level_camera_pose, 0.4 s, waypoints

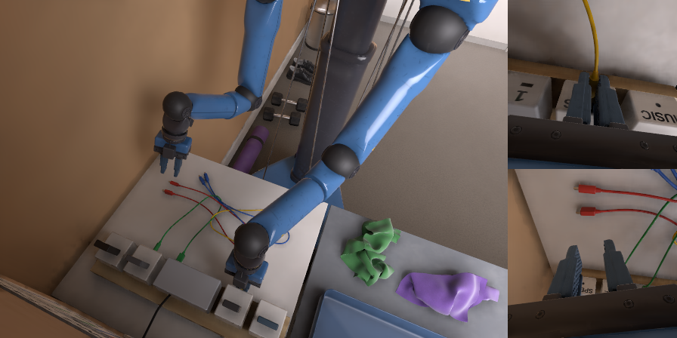R -232 773 535, -22 94 -26, 97 18 -17, 30. L -2 843 215, -7 98 -16, 92 0 -39, 11. Base. Camera 1656, 2 82 57, 100 -3 0
R442693384478594474597518483030 L499711304493598484592500461011 B500500500

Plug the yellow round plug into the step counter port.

L500711304494599484592500461021
